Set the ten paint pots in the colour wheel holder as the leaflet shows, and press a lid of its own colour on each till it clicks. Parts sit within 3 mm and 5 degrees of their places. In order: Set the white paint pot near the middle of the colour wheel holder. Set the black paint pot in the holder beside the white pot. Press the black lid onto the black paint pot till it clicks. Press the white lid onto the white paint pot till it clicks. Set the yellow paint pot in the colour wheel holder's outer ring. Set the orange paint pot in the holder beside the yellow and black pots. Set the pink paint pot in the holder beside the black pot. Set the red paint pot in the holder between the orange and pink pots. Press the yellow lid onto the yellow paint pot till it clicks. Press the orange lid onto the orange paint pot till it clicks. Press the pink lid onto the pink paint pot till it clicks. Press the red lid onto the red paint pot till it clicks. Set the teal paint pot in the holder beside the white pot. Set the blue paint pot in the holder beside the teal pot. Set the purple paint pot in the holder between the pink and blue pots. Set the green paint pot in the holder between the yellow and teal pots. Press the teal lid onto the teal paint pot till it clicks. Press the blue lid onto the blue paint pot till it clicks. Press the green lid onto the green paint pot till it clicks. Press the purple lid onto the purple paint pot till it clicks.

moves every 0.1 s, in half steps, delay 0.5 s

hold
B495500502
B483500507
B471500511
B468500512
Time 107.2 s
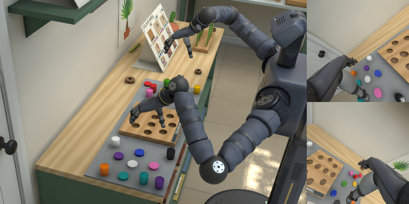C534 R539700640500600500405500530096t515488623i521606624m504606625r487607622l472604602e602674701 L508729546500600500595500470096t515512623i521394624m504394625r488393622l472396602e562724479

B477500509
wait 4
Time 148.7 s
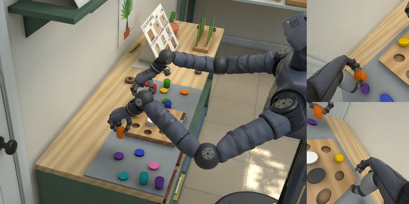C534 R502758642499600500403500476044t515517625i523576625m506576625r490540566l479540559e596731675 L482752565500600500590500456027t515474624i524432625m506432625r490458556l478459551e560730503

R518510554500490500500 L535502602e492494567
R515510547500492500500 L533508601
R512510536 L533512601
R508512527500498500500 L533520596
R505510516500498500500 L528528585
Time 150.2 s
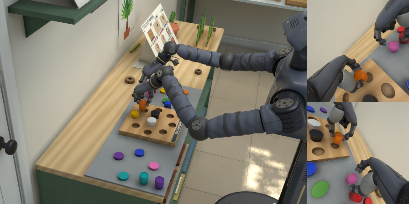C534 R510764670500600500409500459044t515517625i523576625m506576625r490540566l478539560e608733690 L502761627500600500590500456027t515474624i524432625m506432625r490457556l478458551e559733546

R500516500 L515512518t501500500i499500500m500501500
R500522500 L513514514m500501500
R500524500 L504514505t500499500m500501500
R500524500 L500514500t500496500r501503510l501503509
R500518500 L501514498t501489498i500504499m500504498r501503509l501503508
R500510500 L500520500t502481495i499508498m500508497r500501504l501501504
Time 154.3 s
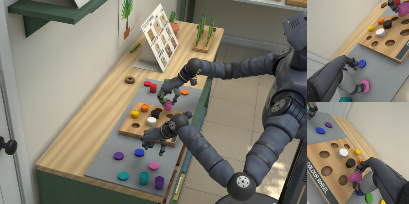C534 R533759625500600501400500492027t515527624i523569625m506569625r490543556l478542551e608742682 L516763542500600501581501442050t515486625i524421625m506421626r490460566l478461559e585732470

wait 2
R507508492t502526491i499485496m500487495
R512516484t500509498i500495499m500495499
R511516485t500501500i500499500m500499500
R506512494t500501500i499500500
R503512499
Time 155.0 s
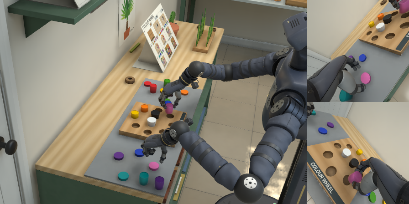C534 R534760623500600501400500493027t515527624i523569625m506569625r490543556l478542551e607743681 L517766538500600500581500441050t515486625i524421625m506421626r490460566l478461559e590729465

R499514502t501508499i500497500r500497510l501497508
R499522502t502517496i500493498m501494498r500497508l501498506
R500528500t503526492i499488497m500489496r500499503l500499502
R500518500t503526491i498486496m500487495r500500497l500500498
Rt502524493i498487497m500488496l501501498
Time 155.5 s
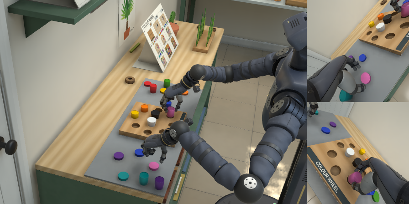C534 R536764620500600501400500493031t514524624i524570625m506570625r490543556l478542551e608745680 L517766538500600500581500441050t515486625i524421625m506421626r490460566l478461559e590729465

Rt502523493i498488497r500500497l501501498
Rt502522493m500489496l501501498
Rt501516496i499492498m500492498
Rt500506499i500497500m500497500r500500501l500500501
Rt500499500i500501500m500501500
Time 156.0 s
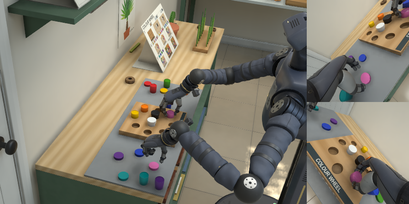C534 R536769620500600501400500493028t515527624i524570625m506570625r490541561l478540556e610748680 L517766538500600500581500441050t515486625i524421625m506421626r490460566l478461559e590729465

R500498500t500498500i500502500m500502500
R500494500t500497500i500503500m500503500
R500480500t500496500i500504500m500504500
R501466503t500493500i500505500m500506500r500500502l500500502
R493460521i499503500m500503500r500499503e491476516
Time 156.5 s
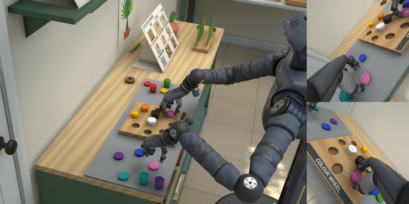C534 R536769620500600501400500493029t514526625i524570626m506570625r490541559l479541554e610748680 L517766538500600500581500441050t515486625i524421625m506421626r490460566l478461559e590729465

R484462544t501497500r500498503
R475472573r500499503l500500502
R470484594
R467492603
R465496604r500501501l500499501
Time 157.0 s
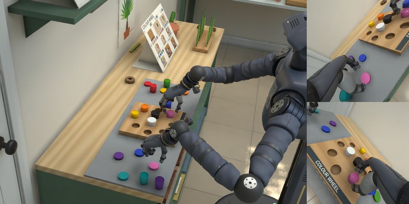C534 R536764621500600501400500493042t514519625i524576626m506576625r490541561l478541556e609746680 L517766538500600500581500441050t515486625i524421625m506421626r490460566l478461559e590729465

R466500602r500501501
R466504602
R467508603r500500501l501499501
R468512601
R468514594
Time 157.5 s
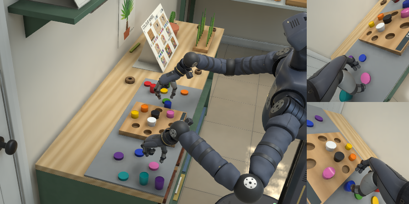C534 R528758644500600501400500493044t515517625i523576626m506576625r490540565l478540558e612740689 L517765538500600500581500441050t515486625i524421625m506421626r490460566l478461559e590730465

R473516581
R481516558
R489514535
R494508515
hold
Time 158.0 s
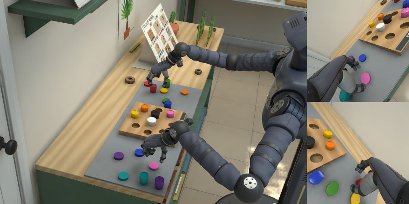C534 R519761671501600500400501493044t515517625i523576626m506576625r490540566l479539559e616736695 L517766538500600500581500441050t515486625i524421625m506421626r490460566l478461559e590730465

R501500498
hold
hold
hold
R500508500
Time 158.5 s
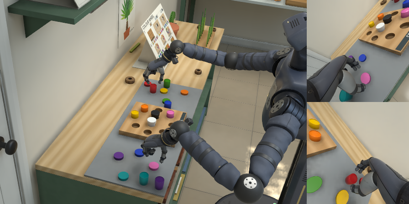C534 R515764683500600500400500493044t515517625i523576626m506576625r490540566l479539559e616734696 L517766538500600500581500441050t515486625i524421625m506421626r490460566l478461559e590730465

R500516500
R500522500
R499524502
R500524500
R501518498
R500510500
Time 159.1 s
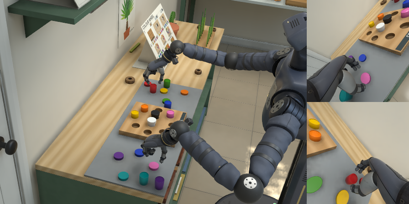C534 R515764683500600501400500493044t515517625i523576626m506576625r490540566l479539559e616734696 L517766538500600500581500441050t515486625i524421625m506421626r490460566l478461559e590730465

R500502500
hold
hold
Rt500505500i500495500m500496500
R500502500t500512500i500488500m500488500
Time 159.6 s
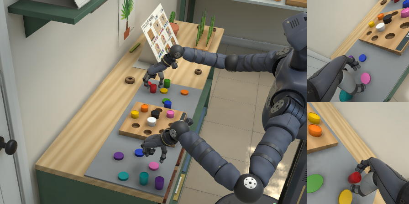C534 R515770683500600501400500493044t515517625i523576626m506576625r490540566l479539559e617737695 L517766538500600500581500441050t515486625i524421625m506421626r490460566l478461559e590730465

Rt500512498i500494499m500495499r500500499l500500499
Rt500502500i500497500m500498500r499500500l500501500
R502498501t501514496i499492498m500493497r500500499l500500499
R500492500t503530489i498482495m499483494r500500497l500500498
R501480494t506545478i497475491m499477490e499488506
R502468480r500500497l501500497
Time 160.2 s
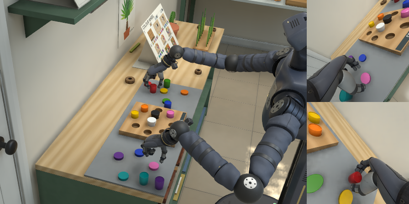C534 R515771683500600501400500493034t515522625i524571626m506572625r490540566l479539559e617737695 L517766538500600500581500441050t515486625i524421625m506421626r490460566l478461559e590730465

R506460453t505543479i497475491m499477490r500500497
R509460423l501501498
R511468403t504540482i496477492m500479491r500500497l500501498
R513476395t504536484i496480493m501482492l500500498
R514482393t503532487i496482494m501484494r500501497l500500498
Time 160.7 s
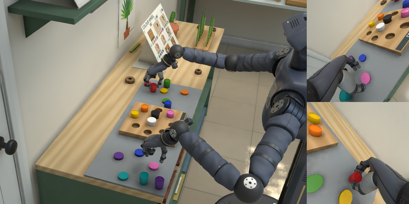C534 R515769682500600501400500493027t515526624i524568625m506569625r490540563l479539557e617736696 L517766538500600500581500441050t515486625i524421625m506421626r490460566l478461559e590730465

R514488393t503530489i497483495m500485495l500501498
R513496399t502528490i497484495m501486495
R511502410t502527491i497485496r499501498l500501499
R507508435498500499500t502525492m500487495l500501499
R504510461t502525492i498486496r500501499
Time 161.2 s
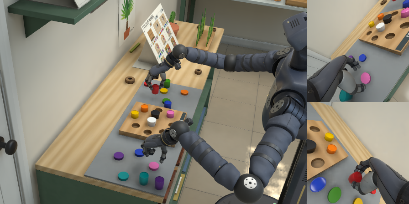C534 R518760661500600501400500493027t515526624i525568625m505568625r490540560l479540554e613736692 L517766538500600500581500441050t515486625i524421625m506421626r490460566l478461559e590730465

R503508483t502525492r500502499
Rt502527490i498485495
Rt502530489i497484495m500486494
Rt503532488i497483495m500484494
Rt504535486i497481494m500482493
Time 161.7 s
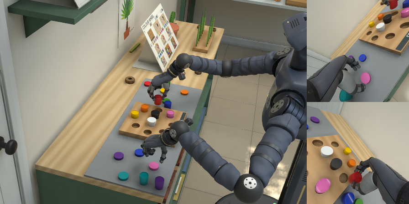C534 R520759636500600500400500493028t515526624i524568626m506569625r490541557l478541552e606739683 L517766538500600500581500441050t515486625i524421625m506421626r490460566l478461559e590730465

Rt504536485i497480493
Ri497481493
Rt504534486m500483493
R501502498t502526492i498486496m500488496
R504508489t501509498i499495499m500496499e500500500
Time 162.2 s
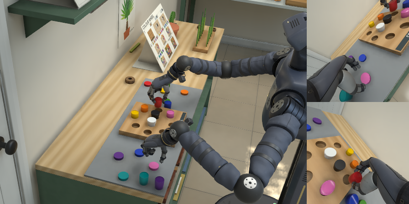C534 R521761634500600500400500493027t515526624i524568625m505568625r490543556l478542551e606740682 L517766538500600500581500441050t515486625i524421625m506421626r490460566l478461559e590730465

R510514478t500499500i500501500m500501500
R507512483t500501500m500500499
R502512492t500501500i500499500m500499500
R501514498t500504500i499498500m501499500r500497510l501497508
R502516501t501512498i499494499m501495499r500497509l501498507
R502522501t502520495i498490498m500491497r500499504l500499503
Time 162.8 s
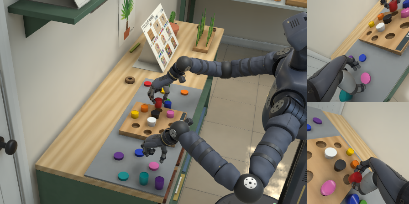C534 R521761633500600500400500493028t515525624i524568625m505569625r490543556l478542551e606740682 L517766538500600500581500441050t515486625i524421625m506421626r490460566l478461559e590730465

R500526500t502521494i498490497r500500497l500500498
R500518500t501517495i498491497m500492497r500500497l501500498
Rt501513497i499493498m500494498r500500497l501501498
Rt501512497r500501497l501501498
Rt501514497l500500498
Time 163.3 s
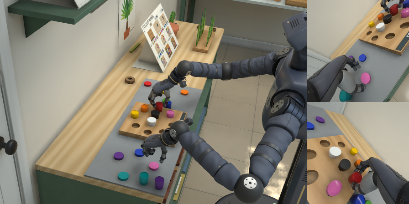C534 R522765631500600500400500493030t515524625i524569626m506570626r490540563l479539557e606742681 L517766538500600500581500441050t515486625i524421625m506421626r490460566l478461559e590730465

Rt501511498i499494499m500495499l500500499
Rt500504499i500498499m500498499r500500501l500500501
R500498500t500499500i500501500m500501500
Rt500498500i500502500m500502500
R500494500t500497500i500503500m500503500
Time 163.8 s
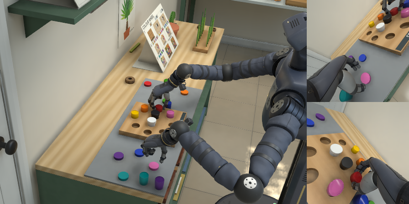C534 R522769631500600500400500493029t515525625i524568625m505569625r490541560l479540554e607743681 L517766538500600500581500441050t515486625i524421625m506421626r490460566l478461559e590730465

R500480500t500496500i500504500m500504500
R501466503t500492500i500508500m500508500r500500502l500500502
R504460521m501506500r500501503l500499504
R507462545r500500504
R511474575r500500502
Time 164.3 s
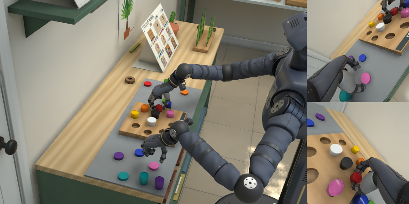C534 R522769631500600500400500493033t515523625i524570625m505571625r490541560l479540554e607743681 L517766538500600500581500441050t515486625i524421625m506421626r490460566l478461559e590730465

R514486597r500500502l500500502
R515498607r500500502
R515506607
R515510607r500499501e552486550
R514514606
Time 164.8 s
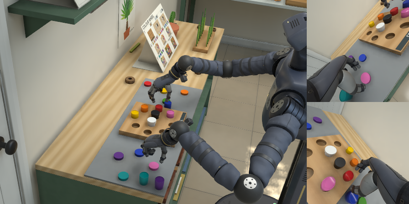C534 R523760638500600500400500493048t515515625i524579625m506579625r490541563l478539558e607740684 L517766538500600500581500441050t515486625i524421625m506421626r490460566l478461559e590730465

R513518599
R512520585
R510518560
R505516535
R503508515
